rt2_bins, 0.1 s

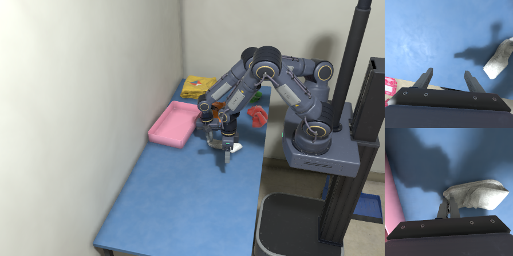R 538 -1 32, -13 0 -99, -99 0 13, 6. L 406 212 140, 0 0 -100, 18 -98 0, 78. Base. Camera 206 1350 1159, 24 -76 -60, -96 -28 -3

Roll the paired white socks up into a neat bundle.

0 125 129 134 127 124 125 253 128 128 128 128 128 128 74 128 128 128
